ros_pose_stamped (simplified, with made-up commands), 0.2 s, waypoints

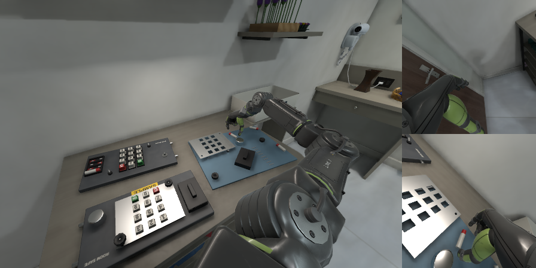R 306 -694 48, 0 0 -100, 97 -23 0, 40, tips 15 9 124, 15 84 125, 6 44 74, -10 40 66, -21 39 59. L 384 443 227, 0 0 -100, -100 0 0, 96, tips 15 12 123, 21 -106 124, 4 -106 125, -13 -107 122, -28 -104 102. Base. Head -54 35. Camera 70 -72 477, 48 -66 -58, -81 -58 0
right_pose: {position: {x: 0.3057, y: -0.6942, z: 0.0477}, orientation: {x: -0.783, y: -0.621, z: -0.002, w: 0.001}}
right_gripper: {position: 0.0396}
right_thumb: {thumb_x: 0.0151, thumb_y: 0.0094, thumb_z: 0.1245}
right_index: {index_x: 0.0147, index_y: 0.0845, index_z: 0.1251}
right_middle: {middle_x: 0.0060, middle_y: 0.0436, middle_z: 0.0738}
right_ring: {ring_x: -0.0097, ring_y: 0.0402, ring_z: 0.0659}
right_little: {little_x: -0.0211, little_y: 0.0392, little_z: 0.0594}
left_pose: {position: {x: 0.3838, y: 0.4435, z: 0.2271}, orientation: {x: 0.707, y: -0.707, z: 0.000, w: 0.000}}
left_gripper: {position: 0.0960}
left_thumb: {thumb_x: 0.0150, thumb_y: 0.0120, thumb_z: 0.1231}
left_index: {index_x: 0.0211, index_y: -0.1056, index_z: 0.1242}
left_middle: {middle_x: 0.0040, middle_y: -0.1062, middle_z: 0.1253}
left_ring: {ring_x: -0.0126, ring_y: -0.1069, ring_z: 0.1215}
left_little: {little_x: -0.0281, little_y: -0.1044, little_z: 0.1022}
base: {forward: 0.0000, left: 0.0000, turn_left: 0.000}
head: {pan: -0.948, tilt: 0.614}

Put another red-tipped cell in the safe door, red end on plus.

right_pose: {position: {x: 0.3059, y: -0.6940, z: 0.0428}, orientation: {x: -0.783, y: -0.622, z: -0.002, w: 0.000}}
right_gripper: {position: 0.0397}
right_thumb: {thumb_x: 0.0151, thumb_y: 0.0088, thumb_z: 0.1245}
right_index: {index_x: 0.0147, index_y: 0.0843, index_z: 0.1251}
right_middle: {middle_x: 0.0060, middle_y: 0.0432, middle_z: 0.0733}
right_ring: {ring_x: -0.0098, ring_y: 0.0401, ring_z: 0.0659}
right_little: {little_x: -0.0210, little_y: 0.0395, little_z: 0.0590}
left_pose: {position: {x: 0.3837, y: 0.4434, z: 0.2271}, orientation: {x: 0.707, y: -0.707, z: 0.000, w: 0.001}}
base: {forward: 0.0000, left: -0.0002, turn_left: 0.000}
